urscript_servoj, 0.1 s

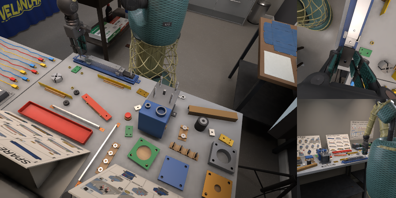R joints 168 11 -45 136 2 -28 -103, 374 -537 86, 0 0 -100, 82 -57 0, 31. Torso joints 549. Base. Camera 1212 -364 668, -60 18 -78, 19 98 8
servoj([2.9289, 0.1940, -0.7889, 2.3719, 0.0353, -0.4815, -1.8038])
rq_move(184)
set_torso([0.549])
set_base([0.000, 0.000, 0.0000])

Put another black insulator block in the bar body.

servoj([2.9244, 0.1983, -0.7865, 2.3739, 0.0355, -0.4725, -1.8024])
rq_move(206)
set_base([0.000, 0.000, 0.0004])
